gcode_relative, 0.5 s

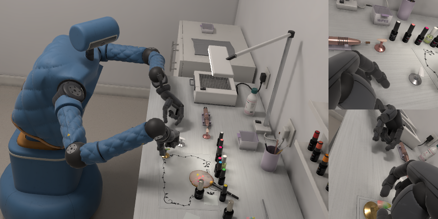R 615 -436 28, 12 8 -99, 41 90 13, 9, tips 17 29 108, 26 64 109, 6 44 75, -13 40 66. L 629 -252 39, -13 -74 -66, -97 -3 23, 16, tips 17 -24 124, 26 -69 125, 6 -44 75, -13 -40 67. Camera 562 -1590 941, 2 85 -53, 100 3 9

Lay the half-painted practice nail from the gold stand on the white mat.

T1 G91 G1 X0.0 Y0.0 Z0.0 A0.0 B0.0 C0.0 S0.0
T1 M100 (thumb) -0.1 3.9 0.0
T1 M100 (index) -0.3 -8.7 0.2
T2 G91 G1 X0.0 Y0.0 Z0.0 A0.0 B0.0 C0.0 S15.9
